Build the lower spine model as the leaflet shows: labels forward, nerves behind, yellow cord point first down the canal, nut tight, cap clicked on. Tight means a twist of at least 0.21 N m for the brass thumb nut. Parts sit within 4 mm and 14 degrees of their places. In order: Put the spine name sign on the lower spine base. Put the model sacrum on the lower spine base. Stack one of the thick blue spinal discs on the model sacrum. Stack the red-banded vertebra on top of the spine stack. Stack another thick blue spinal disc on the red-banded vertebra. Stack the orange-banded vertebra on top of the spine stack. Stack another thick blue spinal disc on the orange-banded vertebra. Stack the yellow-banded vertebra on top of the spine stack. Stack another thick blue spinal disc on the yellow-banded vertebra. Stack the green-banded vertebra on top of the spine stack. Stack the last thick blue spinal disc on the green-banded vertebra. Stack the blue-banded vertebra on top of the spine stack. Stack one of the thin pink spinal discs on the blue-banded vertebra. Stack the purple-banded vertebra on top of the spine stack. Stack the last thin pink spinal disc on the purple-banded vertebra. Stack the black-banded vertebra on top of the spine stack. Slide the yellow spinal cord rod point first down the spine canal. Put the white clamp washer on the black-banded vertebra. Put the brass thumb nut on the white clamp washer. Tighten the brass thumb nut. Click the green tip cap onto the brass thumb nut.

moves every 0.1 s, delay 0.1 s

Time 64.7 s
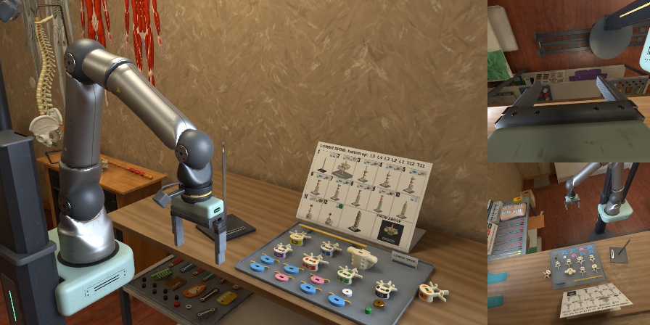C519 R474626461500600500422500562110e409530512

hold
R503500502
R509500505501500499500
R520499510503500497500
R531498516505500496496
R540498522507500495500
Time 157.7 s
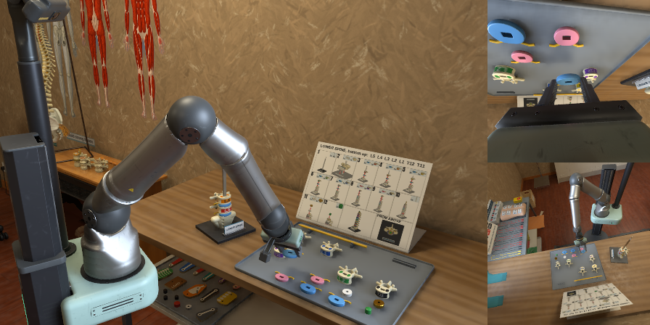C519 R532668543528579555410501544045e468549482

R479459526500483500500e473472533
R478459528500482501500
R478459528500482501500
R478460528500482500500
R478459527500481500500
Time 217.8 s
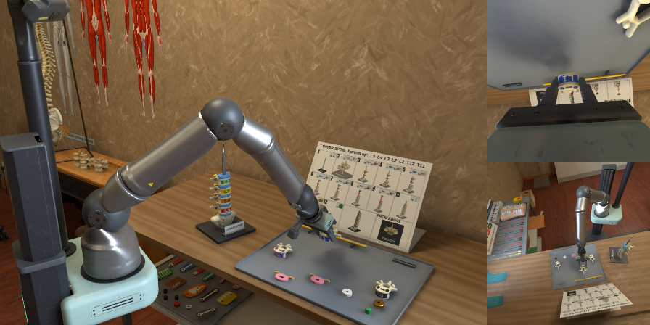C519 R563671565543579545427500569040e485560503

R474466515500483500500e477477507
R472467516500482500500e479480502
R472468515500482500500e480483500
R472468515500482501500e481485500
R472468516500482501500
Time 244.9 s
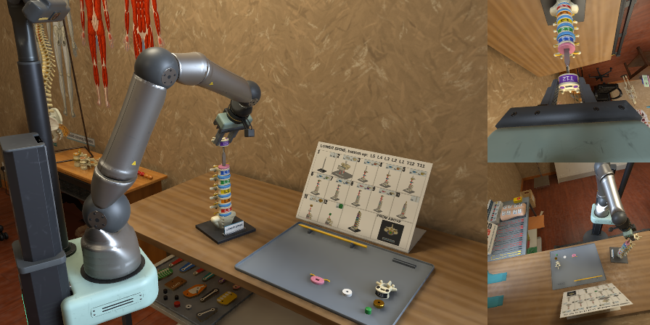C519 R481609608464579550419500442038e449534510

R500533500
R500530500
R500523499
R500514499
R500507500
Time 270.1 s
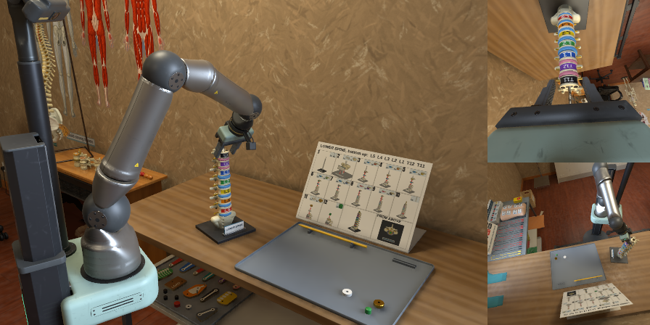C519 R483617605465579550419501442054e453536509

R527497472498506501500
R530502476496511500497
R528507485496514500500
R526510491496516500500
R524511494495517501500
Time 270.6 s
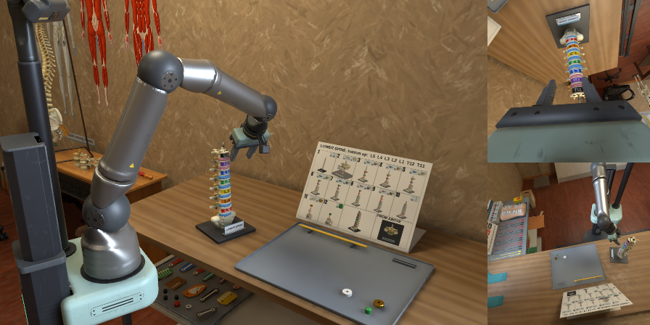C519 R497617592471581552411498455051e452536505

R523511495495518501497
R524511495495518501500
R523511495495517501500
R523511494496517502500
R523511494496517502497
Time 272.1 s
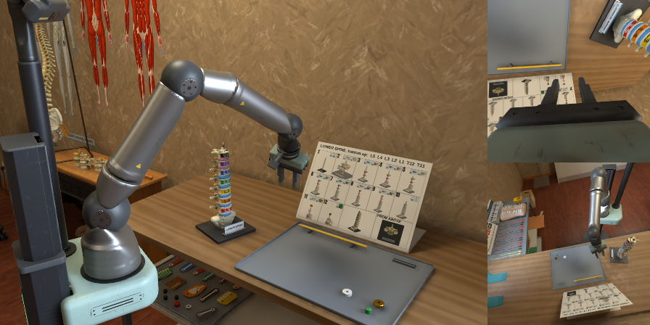C519 R536635583506591542416482551038e464542514

R522511494499517504500
R522511494499517505497
R522510494499516505500
R522511494499516504500
R521510494500517504500
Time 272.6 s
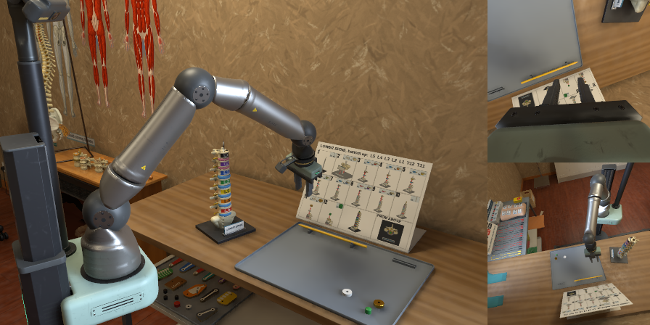C519 R548641579510593536438477575035e470547519

R522510495500517504497
R522511495501516504500
R522511494501516504500
R522511494501516505500
R521511495502516504496
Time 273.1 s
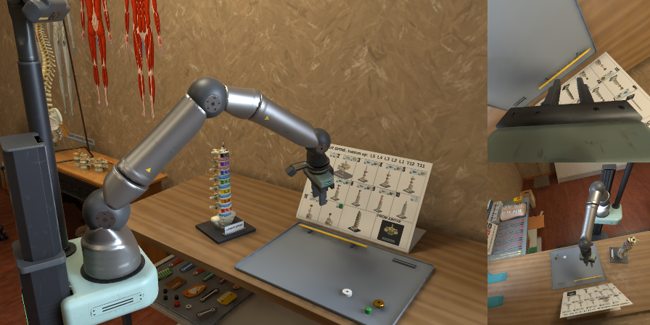C519 R560647576513593533467472590032e477554523

R522511494502516504500
R522510494502516504500
R522511495502516504500
R521510495503516503497
R522510495503516503500
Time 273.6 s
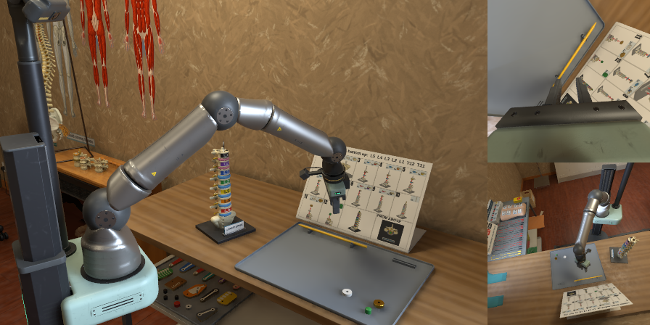C519 R573654573515593532501467594025e486565526

R522510494503516503500
R522511495503516503500
R522510495503516503497
R522510495504516502500
R522510494504516502500
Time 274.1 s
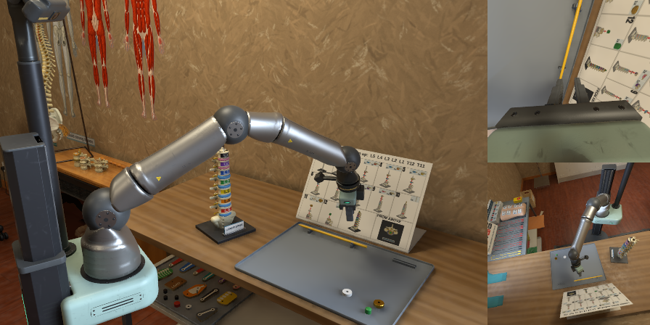C519 R584659570519593532529463588022e491573528

R523510494504516502500
R522511496504515501497
R517508496503512500500
R512505497503509500500
R506503498
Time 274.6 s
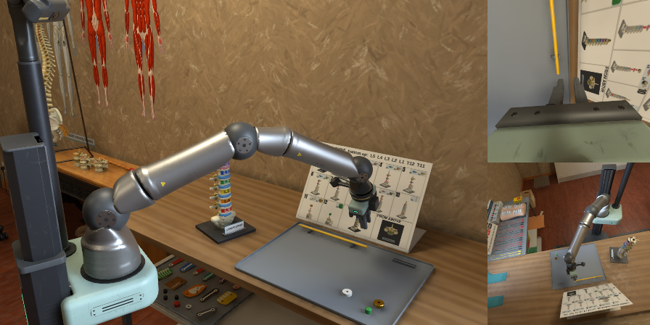C519 R596664567525591533553459574019e497583529

R502501499
R500499500500500500500
R500500500
hold
hold
hold
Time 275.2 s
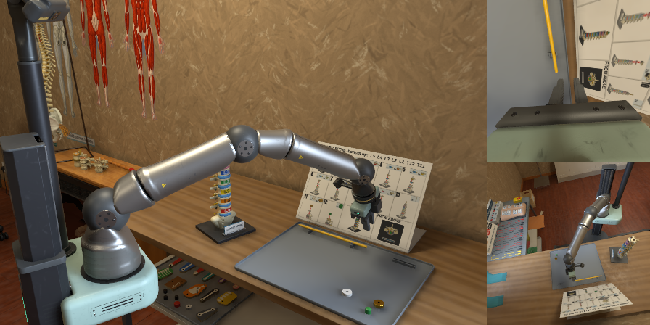C519 R597665567526591533556458571019e497585529

hold
R500506500
R500513501
R500522501
R500529500
R500532499
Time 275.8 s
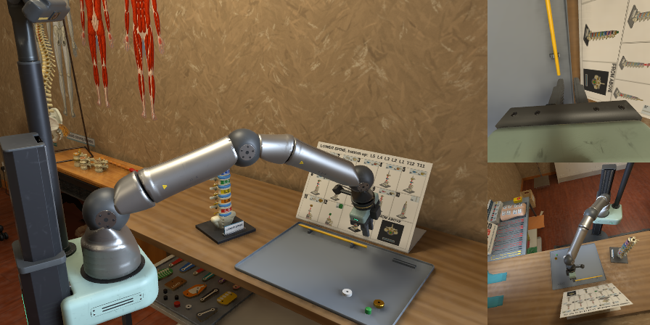C519 R597672567526591533556458571019e498588529

R500531500
R500523500
R500515500
R500507500
hold
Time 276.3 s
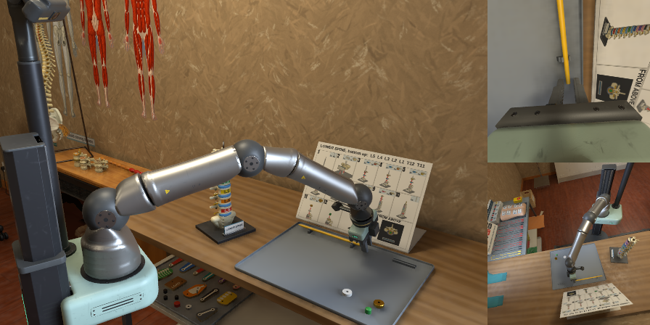C519 R597685567526591533556458571019e501595529

hold
hold
R500500500500500500481
hold
hold
hold
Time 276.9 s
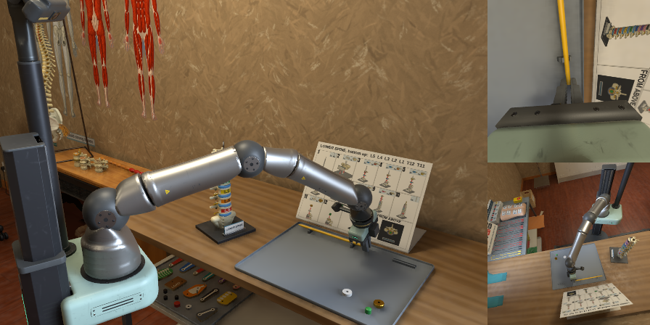C519 R597685567527591533556458571007e501595529

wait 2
R500493500
R500485500
R499474501
R498467502
R494461504499499500500
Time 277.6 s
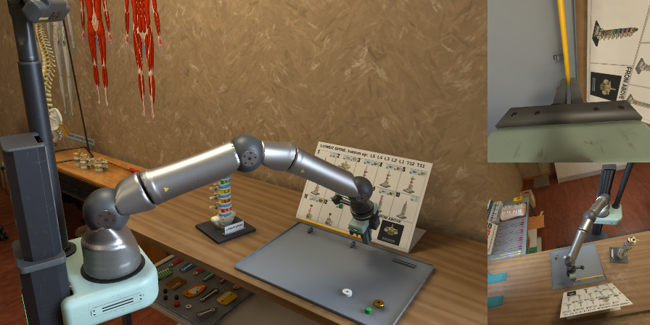C519 R597677567527590533556457571007e500592529

R488461507498498501500
R481460513497498500500
R475461518496497500500
R472461520496496500500
R471462520496496500500
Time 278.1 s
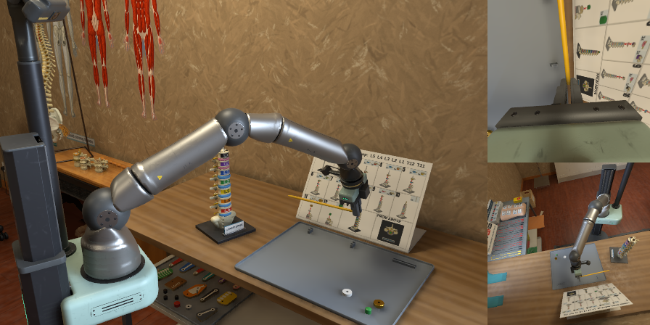C519 R588655574526592530553461575007e491575533

R470461520496497500500
R470461521496497500500
R471462521495496500500
R471462521495496500500
R471462521496496500500
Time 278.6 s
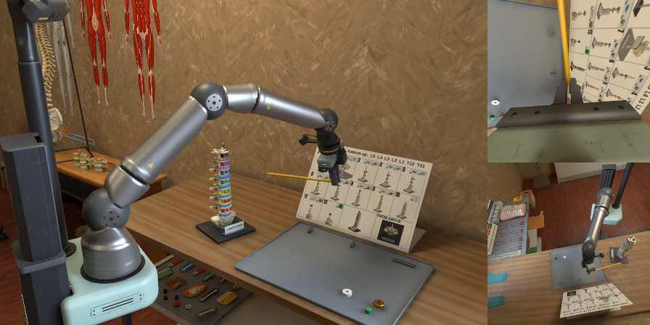C519 R570631586525594523547467582007e473556540

R472461520496496500500
R472461520496496499500
R471462521496496499500
R470462521496496499500
R471462520495496498500
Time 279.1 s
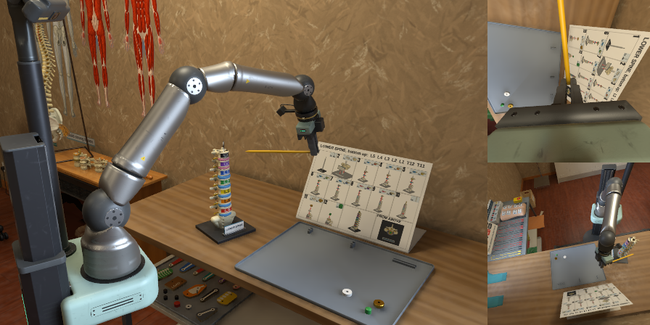C519 R555612597525595519540473587007e463549542

R470462518494497496500
R469462516494497494500
R468462514493497492500
R468463511492497490500
R467464510492497487500
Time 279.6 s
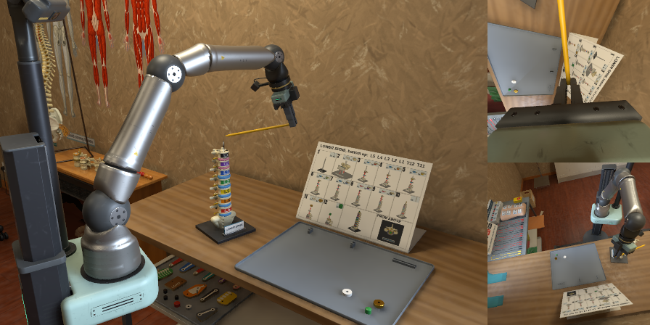C519 R538591606535593509532479592007e448542544

R468466507492498486500
R470468505492498485500
R472471504492498484500
R473473503493498484500
R474474502493498484500
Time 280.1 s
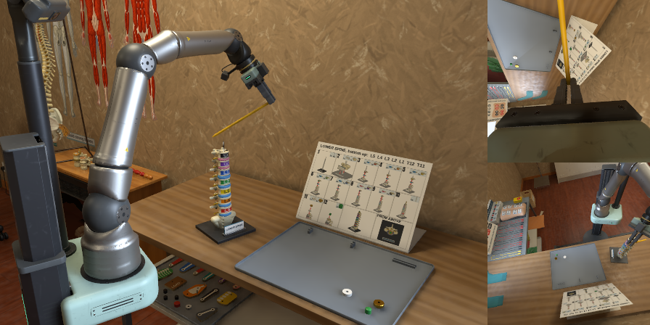C519 R521573609560580498522485596007e431534541

R475475501493498484500
R475476501494498484500
R475476502494498484500
R475475502494498483500
R474475502495497483500
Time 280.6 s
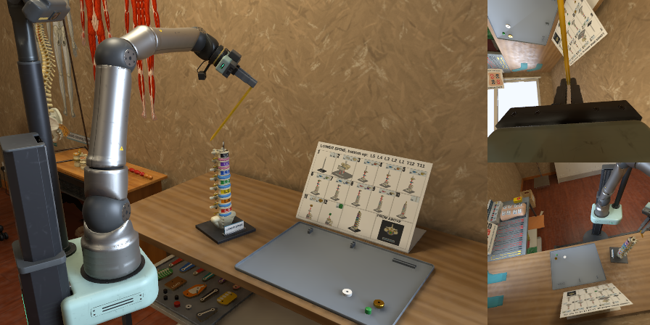C519 R506557610584554493514492599007e419530532

R474475502495497483500
R474474502495497483500
R474475502496497483500
R474475501496497483500
R473476503496497483500
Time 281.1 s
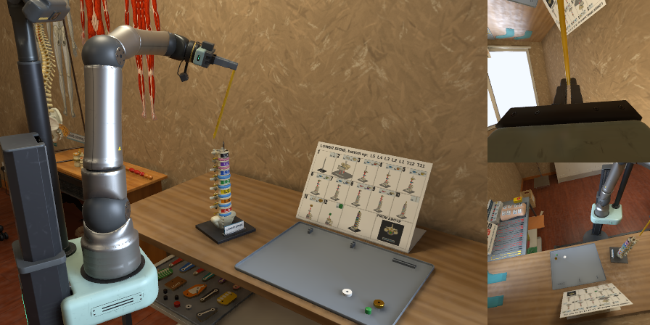C519 R491543611597524495505497600007e414528525

R474482503497496483500
R475492502497496484500
R482509501498497488500
R489523502499499493500
R495524501499500497500
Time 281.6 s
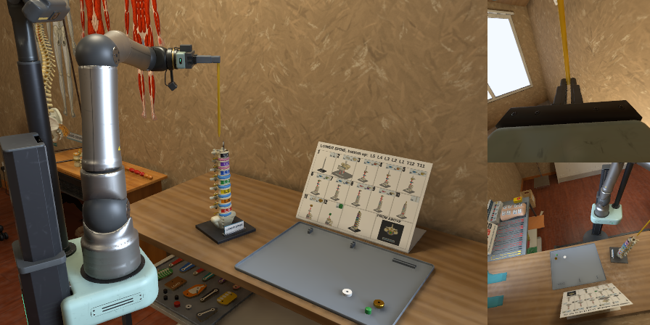C519 R480543612600499501499501600007e412528523

R499518500
R501510499
hold
hold
hold
hold
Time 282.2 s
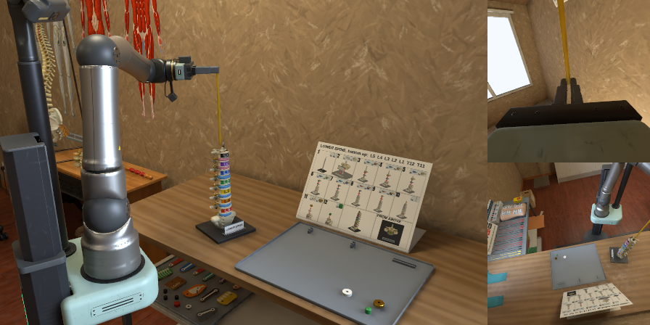C519 R480548612600499500500502600007e412528524

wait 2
R499505501
R499510501500499500500
R500514500
R500516499
R500522500
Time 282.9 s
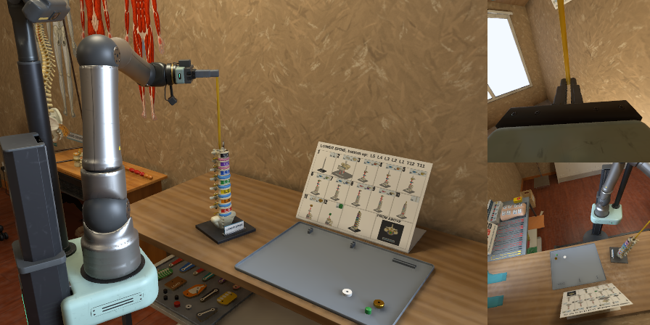C519 R479552612600499501499502600007e412528525

R500528500
R500534500
R500539500
R500541500
R500541500
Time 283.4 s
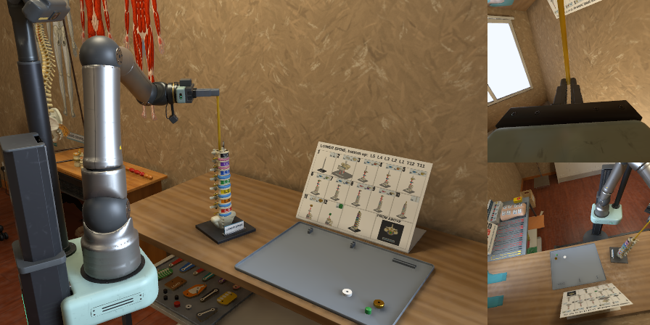C519 R479569612600498501499502600007e412529531

R500541500
R500541500
R500541500
R500541500
R500538500
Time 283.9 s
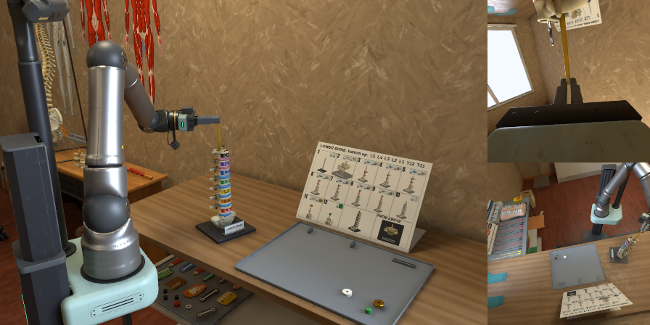C519 R479591612600498501499502600007e412533543

R500534500
R500527500
R500520500
R500515500
R500511500
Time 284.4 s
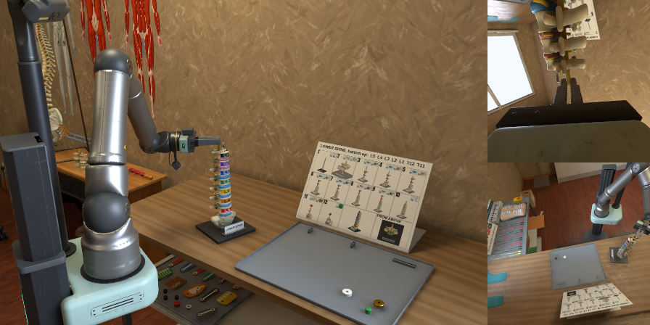C519 R479608612600498501499502600007e412539555

R500506500
hold
hold
R500500500500500500510
R500500500500500500507
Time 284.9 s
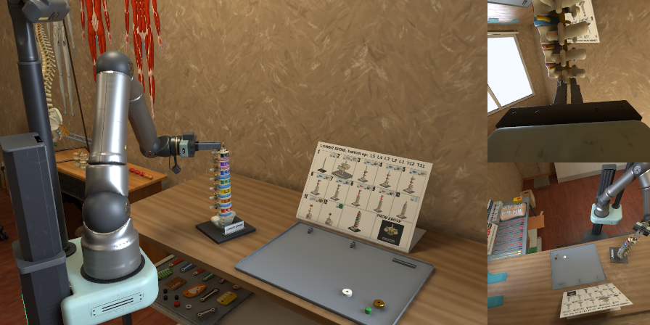C519 R479611612600499501499502600007e412540557

hold
hold
hold
hold
R500493500
R499487500
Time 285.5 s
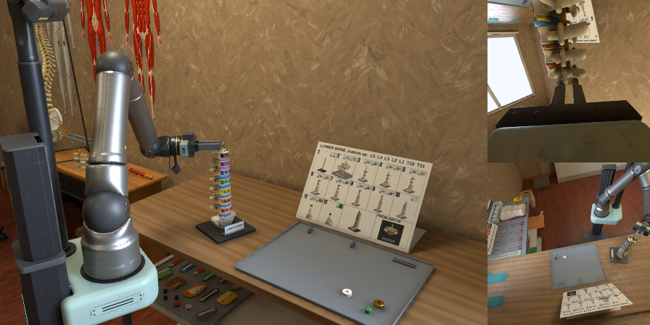C519 R479611612600499501499502600014e412540557

R494484500
R486485500
R473489499
R464494498
R469499492500501502500
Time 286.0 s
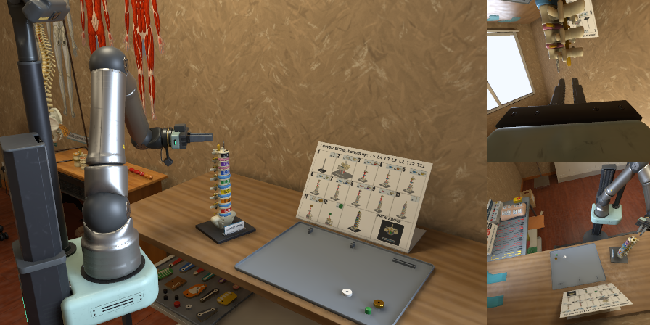C519 R471604612600499502499502600014e410537551

R482503484500502505500
R500509474500504507500
R515514466500504509500
R524516460501504511500
R527517458501505512500
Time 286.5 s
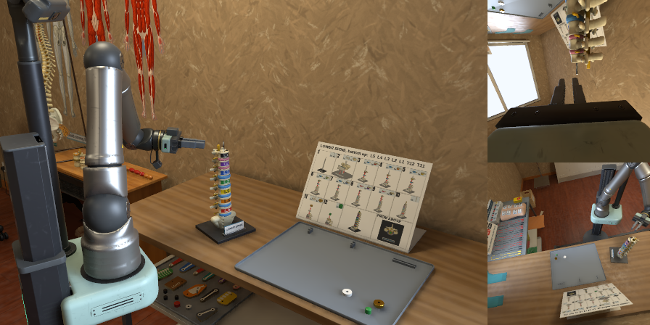C519 R468608599599511497503502600014e409533543

R529519459501505512500
R530519460501505513503
R530519461502505513500
R531520462502506514500
R533521464502506514500
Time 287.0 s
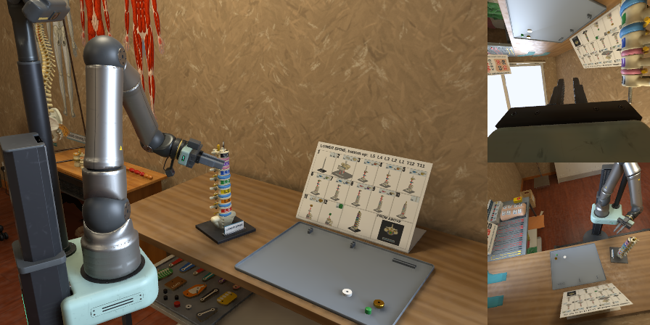C519 R485619576593534488512501599017e415529529

R534520465502505514503
R534521467503505514500
R534521469503506514500
R536521471503506515500
R537522471504505515505
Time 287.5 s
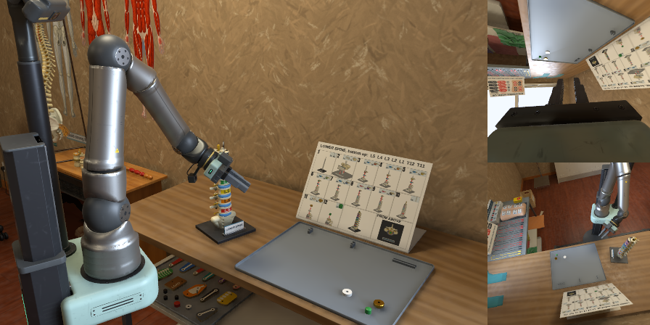C519 R504630558579559481523501597020e420528522

R537522472505505514500
R536521473505506514503e519506516
R536521473505506515500
R536521473505505515503
R537521473505505514500
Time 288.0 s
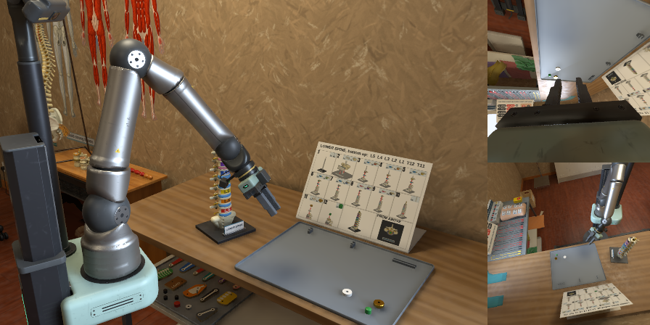C519 R526644541554582480535500594031e434532530

R537521474506506514500
R536521473506506514500
R536520473506505514505
R536520474507505514500
R536521474508505513503
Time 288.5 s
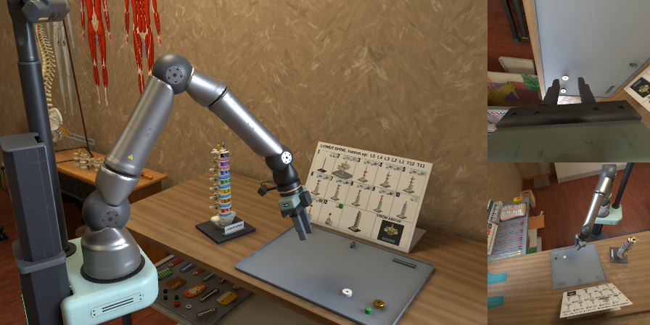C519 R547655526528595485545501589036e461542523

R536521474508505513500
R535519474507506513500
R534518476507505512500
R530516479507504510503e536537475
R521512485505504507500e525529480
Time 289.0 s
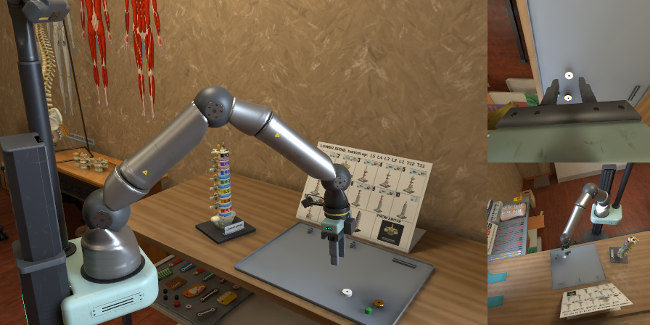C519 R566665513504600497553500585042e485561510

R513507491503503504500e515518489
R506503497e507508496
Re502502499
hold
R500499500500500500500
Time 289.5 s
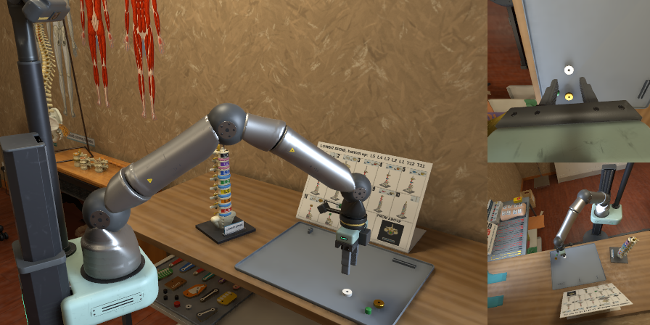C519 R569668510500600500556500583042e489566507

hold
hold
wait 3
R500506500
R500513500
R500522501
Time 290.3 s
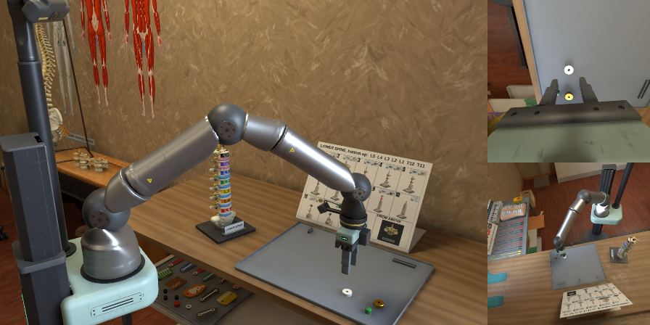C519 R569668510500600500556500583042e490566507

R500529501
R500532500
R500531500
R500524500
R500515500
